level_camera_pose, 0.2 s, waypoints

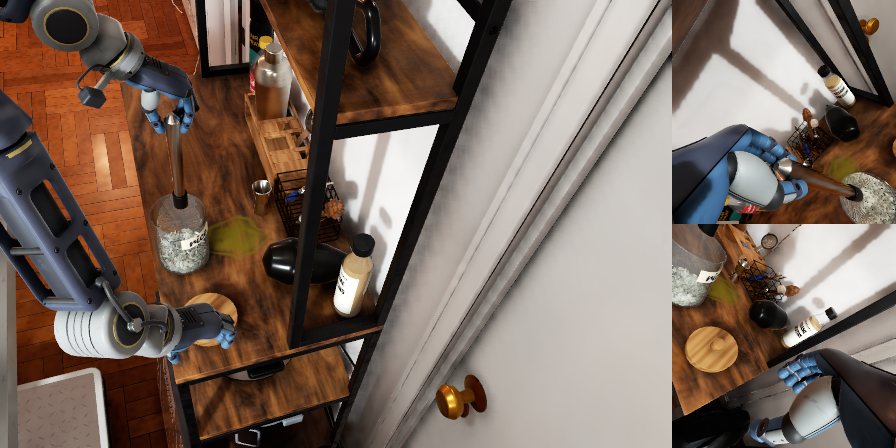R -108 755 370, 0 100 -1, 78 1 63, 53, tips 12 7 105, 18 72 105, 4 72 105, -11 73 103. L -172 585 637, 0 100 0, -94 0 -33, 15, tips 11 -23 105, 17 -53 106, 4 -50 105, -10 -44 102. Camera 916, 10 77 63, 99 -12 0
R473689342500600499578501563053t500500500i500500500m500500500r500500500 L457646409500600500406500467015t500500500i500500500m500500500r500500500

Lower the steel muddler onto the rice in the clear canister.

R473689343i500501500 L456646408500600500406500467001t502482494i500515494m500503499
